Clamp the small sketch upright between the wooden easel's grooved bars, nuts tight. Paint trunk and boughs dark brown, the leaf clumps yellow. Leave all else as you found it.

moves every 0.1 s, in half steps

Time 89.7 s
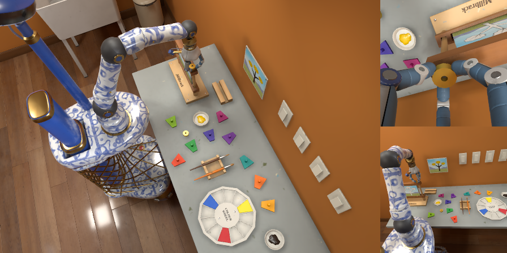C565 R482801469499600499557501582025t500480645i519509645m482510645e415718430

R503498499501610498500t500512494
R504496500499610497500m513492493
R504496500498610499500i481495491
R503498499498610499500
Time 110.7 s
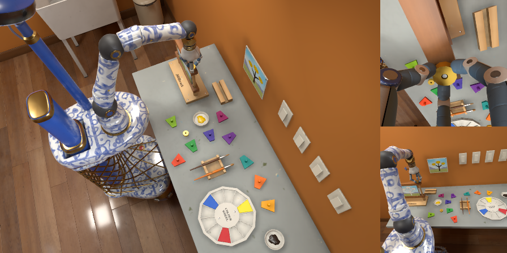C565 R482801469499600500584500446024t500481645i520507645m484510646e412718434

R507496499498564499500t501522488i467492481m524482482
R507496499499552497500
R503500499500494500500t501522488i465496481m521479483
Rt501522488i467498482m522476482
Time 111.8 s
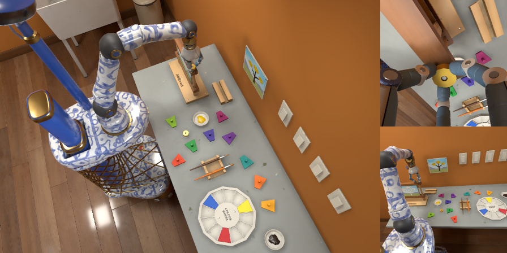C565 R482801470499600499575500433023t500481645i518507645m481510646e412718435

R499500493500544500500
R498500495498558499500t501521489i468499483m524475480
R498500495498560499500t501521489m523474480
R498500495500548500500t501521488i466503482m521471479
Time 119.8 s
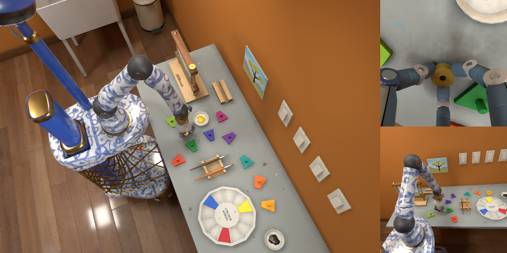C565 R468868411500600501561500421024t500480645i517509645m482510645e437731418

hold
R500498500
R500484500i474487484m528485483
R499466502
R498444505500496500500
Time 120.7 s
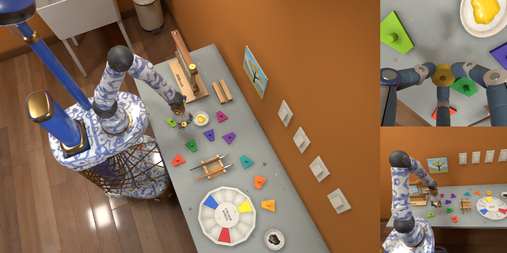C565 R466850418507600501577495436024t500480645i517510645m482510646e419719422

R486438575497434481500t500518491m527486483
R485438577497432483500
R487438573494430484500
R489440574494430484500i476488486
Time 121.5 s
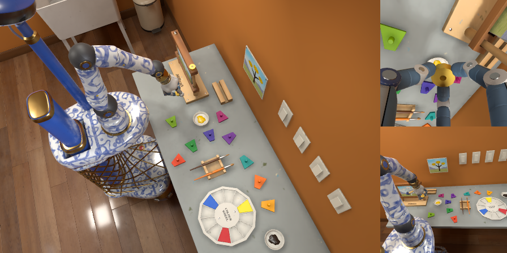C565 R461824450527596511589470535024t500480645i517510645m482510646e388710419

R489450568490432489500
R491452568490430489500
R492454567490430489500
R492454567488430488500
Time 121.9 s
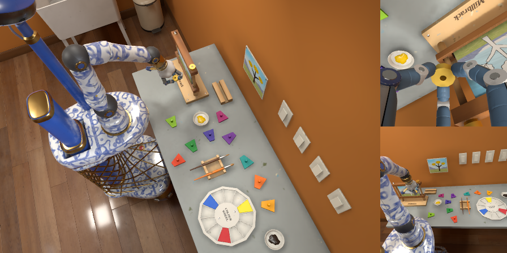C565 R459813465528594518556469577024t500480645i517510645m482510646e384710418

R495456566488430488500
R495460566487432490500
R493460565485432489500
R495460564484430491500
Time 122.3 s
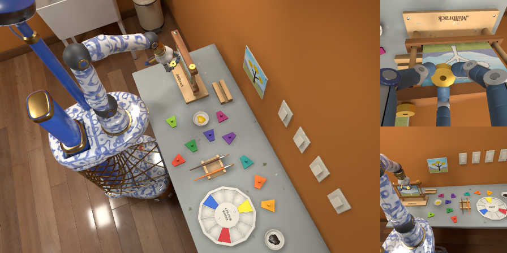C565 R457804480526594522507476597024t500480645i517510645m482510646e385710419

R495462564484430491500
R497466565484430493500
R497466565484432493500
R500468568485432495500
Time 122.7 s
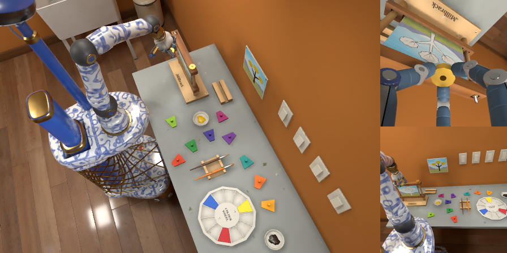C565 R456796494520596521455490589024t500480645i517510645m482510646e391711425

R500470568485432495500
R502474569484430497500
R504478570481430498500
R508486569482432501500
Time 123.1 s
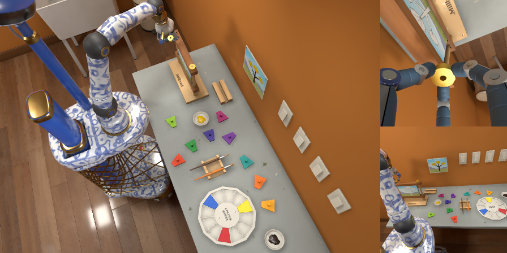C565 R456791507512598517420500560024t500480645i517510645m482510646e401714435

R510492570482432501500
R511498573483432503500
R512504571482434505500t499517492i476489486
R510508555486446507500
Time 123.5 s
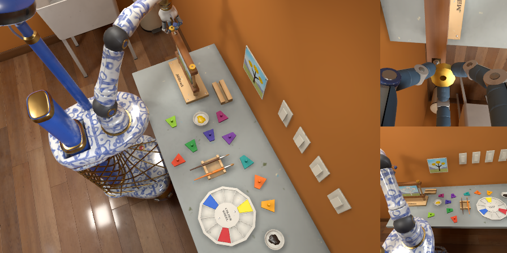C565 R458789524503600505400502506024t500480645i517510645m482510646e415725451

R508506541491462505500
R505502524495478502500
R501500512497490501500
R500500504500496500500
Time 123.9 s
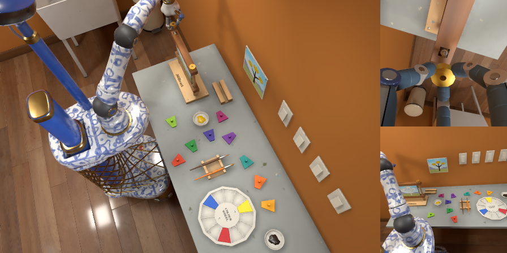C565 R459791530499600500401499486024t500480645i517510645m482510646e420733459

hold
hold
hold
R505510489
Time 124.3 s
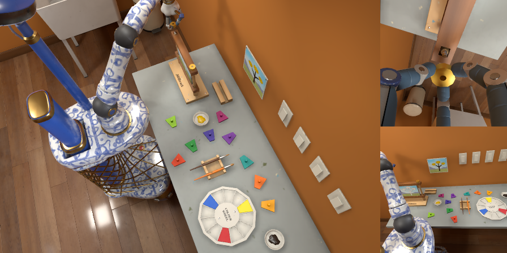C565 R459791530500600500401500485024t500480645i517510645m482510646e420733459

R510522483501500498500
R507524484
R504520491
R502510496
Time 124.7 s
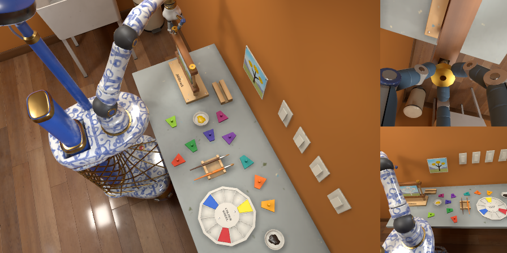C565 R461796527500600500401500485024t500480645i517510645m482510646e420731457

hold
hold
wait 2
R500500500
R499504502
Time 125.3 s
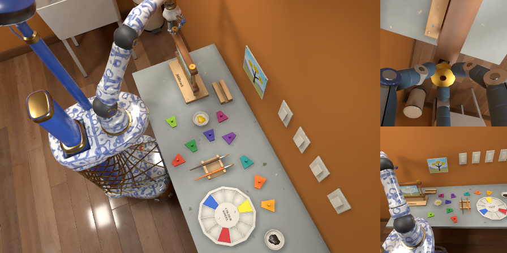C565 R461796527500600500401500485024t500480645i517510645m482510646e420731457

R499508502
R500508500
R500508500t499516492i477489487m527487482
R500508500
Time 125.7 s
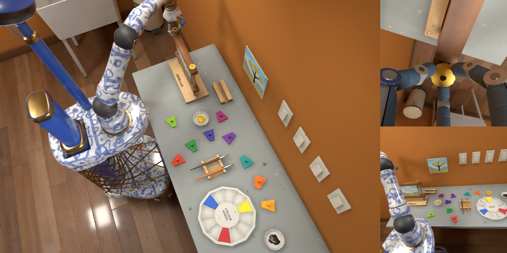C565 R461798528500600500401500485024t500480645i517510645m482510645e420732457

R500510500
R499510497
R501508498t499517492i476489486m527486482
hold
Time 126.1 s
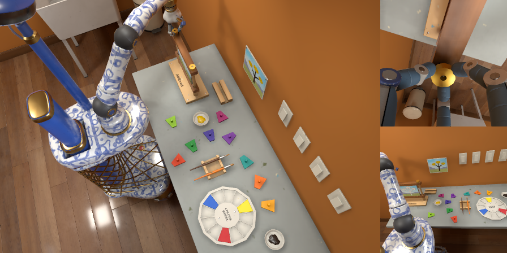C565 R461800527500600500401500485024t500480645i517510645m482510645e421732457

R500502500
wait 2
R502502501499516502500t499514493i478491488m524488485
R504502500499536502500t499512495i480492490m522489487
R504502502498564499500t499511495i482493491m521490488
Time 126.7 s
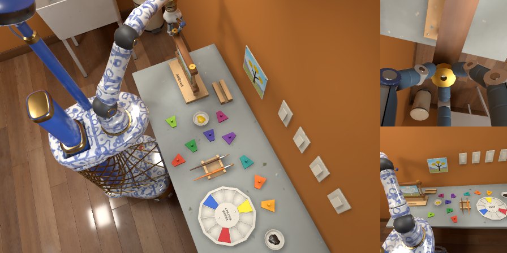C565 R461800528500600500400500498024t500481645i517511646m482511645e421732457

R502502501498590499500t499509496m520490489
R502504501500604500500t499509497i483493492m518490490
R503502499500606500500t499508497
R503502499500606500500t499508497i483494492
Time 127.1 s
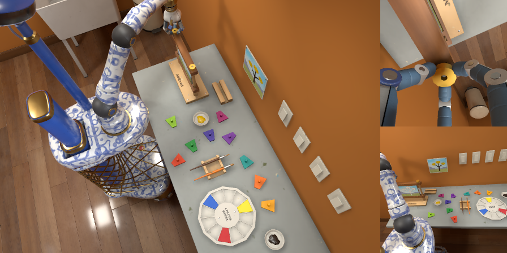C565 R461800528500600500424500565025t500480646i518511646m483512645e418732459

R504502502498606499500t499508497m516489491
R504502502498606499500t499507497i484495493m515490491
R504502500501606498500t499507497m515490492
R503502499501606498500t499507497
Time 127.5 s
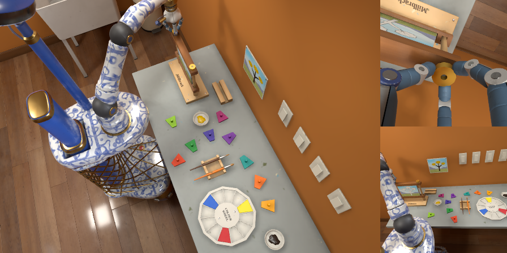C565 R461800528500600500492500600025t500480646i519511646m484511645e415732461

R503502499500606500500t499507497m515490492
R504502500500606500500t499507497e482502516
R504502500499606497500t499507497
R503502499499606497500
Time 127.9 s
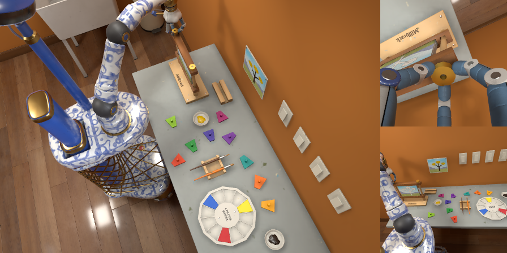C565 R461800528500600500565500576025t500479646i519510646m484511645e411732464

R503502499500606500500
R503502499500606500500t499509496i483496493m516490491
R501502498501606498500
R500500500499606497500t499511496i486494494m513490492
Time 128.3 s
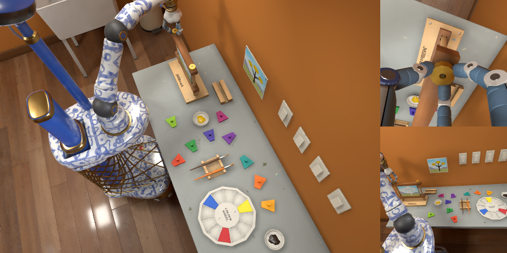C565 R461800527500600500600500506024t500478646i516512645m485510645e409732466

R502500501498604499500i487493494
R502500501500604500500t499512495i487492493
R500500500501604498500
R501500503499604497500t499511496i489492494m513491492
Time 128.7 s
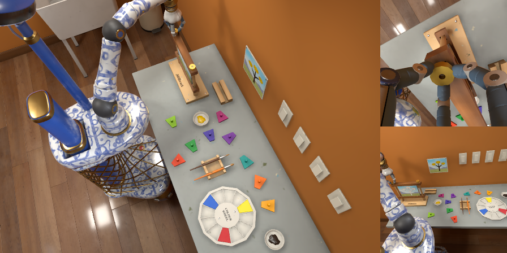C565 R461800527499600500575501433024t500478646i515512645m484510645e406733468

R501500503499604497500
R502500501501604498500
R502500501501604498500t499508497i492493496m510492495
R504500502498604499500t500503499i497498499m504497499
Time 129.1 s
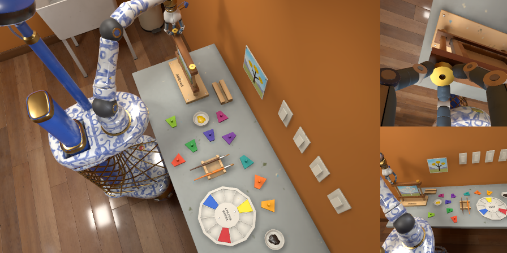C565 R461800527500600500515500401024t500478646i515512645m483510645e403734471

R503500503498602499500t500499500i501500500m499500500
R504500502501592498500t500498500i501500500m499500500
R502500501501582498500t500497500i502500500m499499499e484510515
R499502502500552500500t500497500i502501500m499498499e480518526
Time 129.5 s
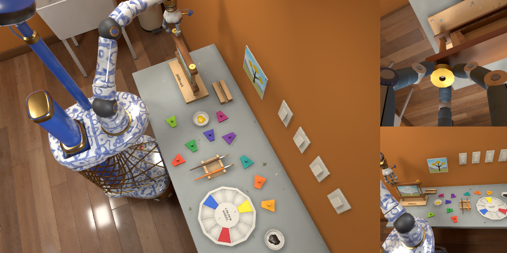C565 R461800527500600500440500420029t500476646i516513646m481514646e401736473

R501502503500482500500t500496500i506503500m497499499
R502500501500418500500i506502500m495500500
R501498498500392500500t500497500i506501500m495501500
R500500500500390500500m497501501
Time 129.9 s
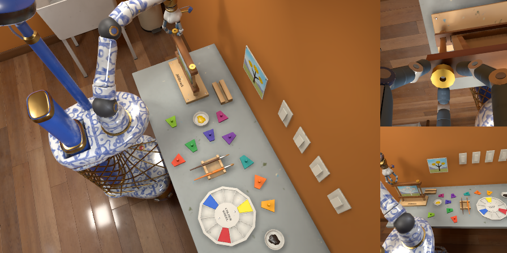C565 R461800528500600500478500402038t500472646i522515646m477514646e401736474

R500500500499390502500
R500500500499390502500e510496492
R500500500500392500500
R498498499500390500500i501499500
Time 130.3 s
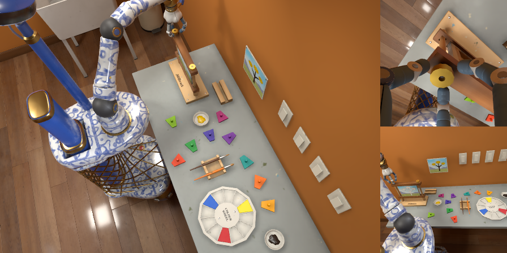C565 R461801528500600499557500418041t500471646i524515646m475514647e403734471

R501498498501390503500
R501500498501390503500
R500500500500390500500
R500500500500390500500
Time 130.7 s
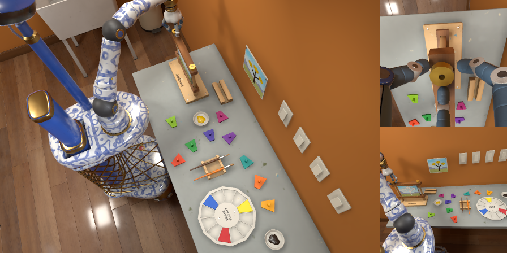C565 R461800528500600500599500488041t500471646i525514646m475514647e407733468

R500500500499392502500
R500500500499392502500
R500500500502390501500
R501500498502390501500e509498491
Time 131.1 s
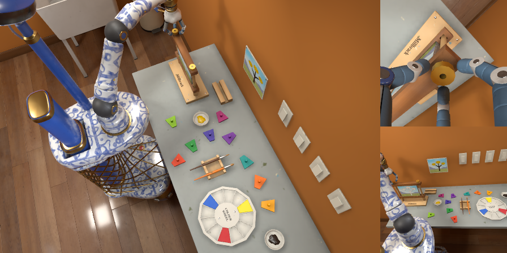C565 R461800528500600499582500557041t500471646i525514646m475514647e410732465

R501498498499390502500
R499498502499390502500
R500500500500390500500
R500500500500390500500
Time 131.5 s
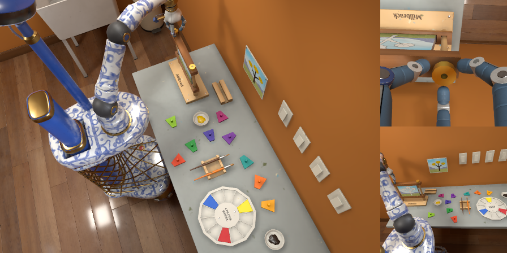C565 R461800528500600500503500600041t500471646i525514646m475514647e413732463

R498500499500390500500
R500500500501390503500
R501500498501390503500
R501500498500392500500
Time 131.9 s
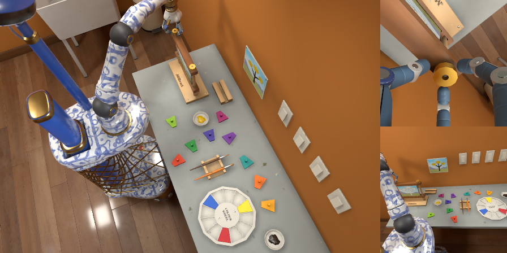C565 R461800528499600500435500576041t500471646i525514646m475514647e416732461

R500500500500392500500
R500500500500390500500
R500500500502390501500
R498498499502390501500t500503500i498499500m503498500e510500493
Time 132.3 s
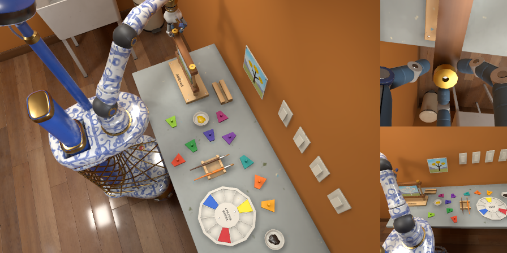C565 R461800528500600500400500493041t500471646i525514646m475514647e419732458

R500500500500390500500t500504500i497498500m504498500
R500500500500404500500m504498500
R501500498500446500500t500504501i497498501m505498500
Rt500504500i497498500m504498500
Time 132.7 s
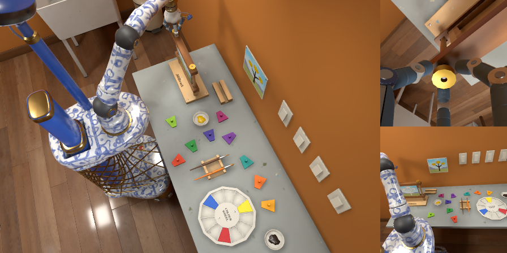C565 R461800528500600500425500434033t500476646i522512646m478512647e421733457

R500500500500498500500t500504500i496498500m501500500
Rt500502499i497499499m505498498
Rt500506497i492496496m510495495
R500500500500514500500t500503498i495498497m508495496
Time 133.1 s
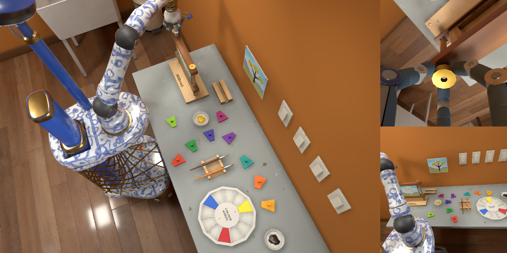C565 R461800528500600500425500433028t500479646i519511646m479512647e421733457

R500498500500556500500i496498498
R501498498500592500500t500505498i493497497m510494496
R500498500500606500500t500509497i489495495m514491494
R500498500498608499500t500511495i485493493m516489491
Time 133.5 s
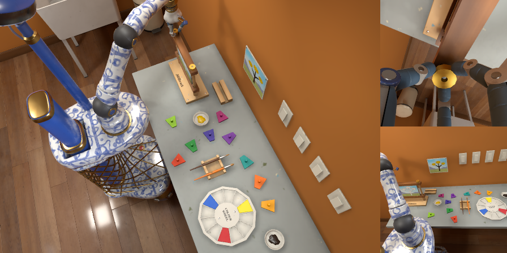C565 R461801528500600500403500475026t500480645i518509645m481512646e419732459

R500498500498610499500t500512494i482493491m518487490
R500498500501610498500t500512494i481493490m518486489
R502496501501610498500i481494491m516486490
R502496501500610500500t500511495
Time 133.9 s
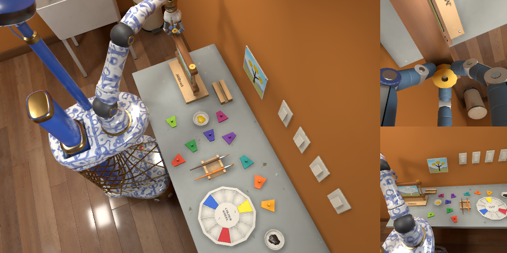C565 R461801527500600500423500563024t500481645i519508645m483512646e416732460

R502496501500610500500i482495491
R502496501498610499500m514486491
R504496502498608499500e482502516
R504496502501608498500t500511495i482496492
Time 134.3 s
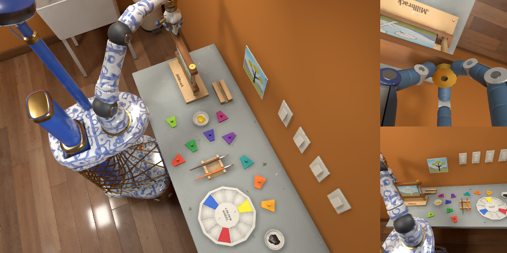C565 R461801527499600499494501600025t500480645i519508645m483511646e413732463

R504496502501610498500
R504496500501610498500
R504496500499608497500i482498492m513488492
R504496500499610497500
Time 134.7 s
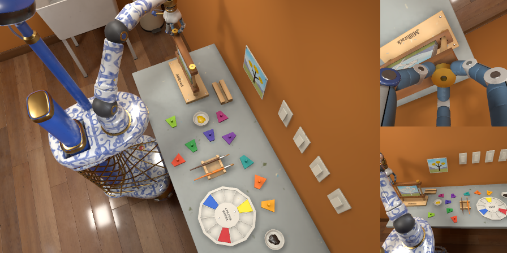C565 R460801528500600500569501572025t500479646i518508645m482510646e410732465

R504496500501610498500
R505496498501610498500i483498493
R505496498500610500500i484498493
R505496498500608500500
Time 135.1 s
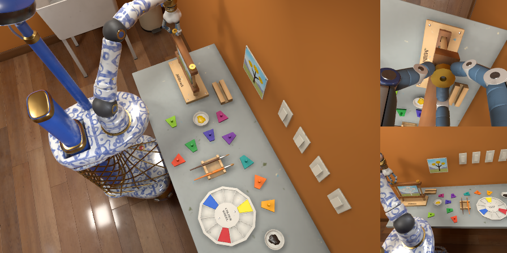C565 R461801528500600500600500508025t500479646i517509645m481509646e407733468

R503496497499608497500
R503496497499610497500e480506515
R502496496501610498500i486497494m516491492
R502496496501608498500
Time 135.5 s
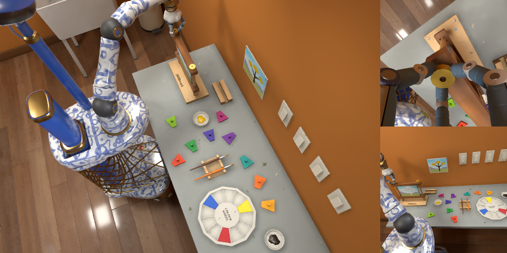C565 R461801528500600500573500432025t500479646i516510645m480509646e404734471

R502496496498608499500
R502496496498610499500t500508497i492497496m511494495
R501496498501610498500t500502499i498499499m503498499
R499496497501608498500t500499500i501500500m499500500
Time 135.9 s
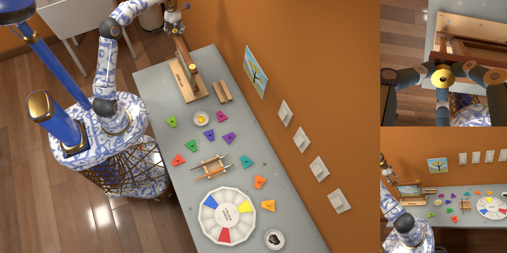C565 R461801528500600500490500401026t500479646i517510645m480510647e401735473

R501496498500608500500t500498500i501501500
R500498500500582500500t500497500i501502500m498500499
R499500502500500500500t500497500i501502500m498500499e498506505
R500500500498424499500t500496500i503503499m497500499
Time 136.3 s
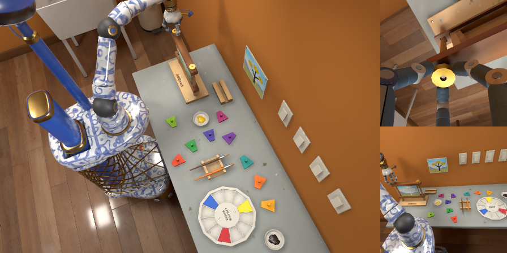C565 R461800528500600500441500419031t500477646i519511645m477512647e400737475

R500500500500394500500
R500500500499390502500i503502500m498501500
R500500500499390502500t500498500i503501501m499502500
R500500500500390500500
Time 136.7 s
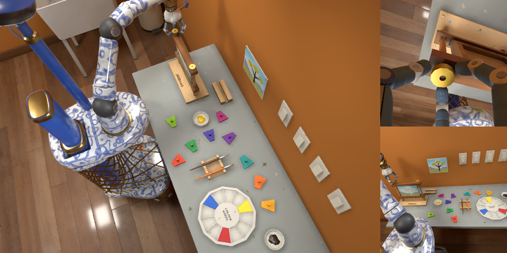C565 R461801528500600499525499403038t500473646i522513645m475512646e403735472

R501498498502390501500i503501501m500502500
R499498497501390503500i502501501
R500500500499390502500t500499501
R500500500500392500500
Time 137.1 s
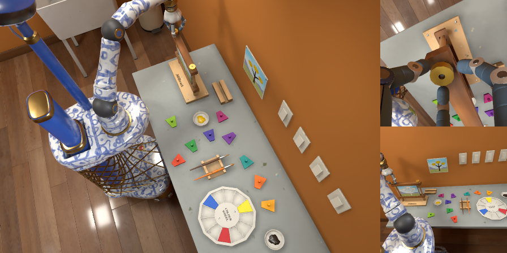C565 R461800528500600500588500453041t500472646i524514646m475514646e406733469

R500500500500390500500
R501498498500390500500e510496493
R501500498499390502500
R500500500499390502500
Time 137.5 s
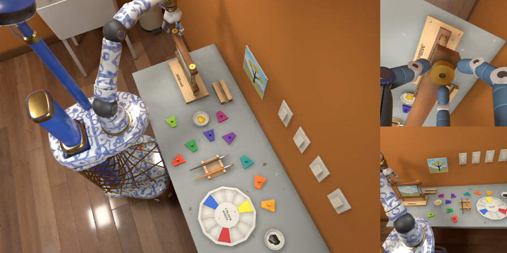C565 R461800528500600500594500534041t500471647i525514646m475514646e408732467

R500500500501392503500
R500500500501390503500
R500500500500390500500
R500498500500390500500
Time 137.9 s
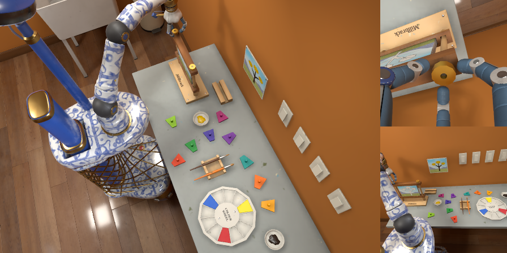C565 R461801528500600500538500592041t500471647i525514646m475514646e411732464

R500498500500390500500
R501500498502390501500
R501500498499390502500
R500500500499392502500
